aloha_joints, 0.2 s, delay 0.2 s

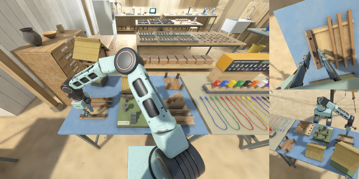R joints -24 56 52 87 -48 61 -2, 336 468 44, -1 0 -100, 100 -1 -1, 32. Torso joints 340. Base. Head 0 47. Camera 0 135 652, 69 0 -73, 0 -100 0
[-0.425, 0.980, 0.906, 1.520, -0.836, 1.070, -0.029, 0.23, 0.340, 0.000, 0.000, 0.000, 0.001, 0.816]

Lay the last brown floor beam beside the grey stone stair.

[-0.423, 0.981, 0.903, 1.526, -0.840, 1.059, -0.027, 0.23, 0.340, 0.000, 0.000, 0.000, 0.000, 0.816]
